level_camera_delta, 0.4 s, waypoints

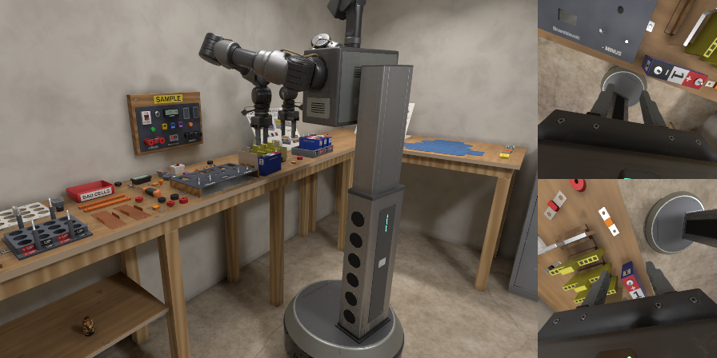R 100 287 1683, 0 100 0, 67 0 -74, 62. L -33 288 1478, 0 100 0, 54 0 84, 46. Base. Camera 1321, 0 30 95, 100 0 0

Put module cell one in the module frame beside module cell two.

R501500500500500500500 L501500501500500500500 B500500593
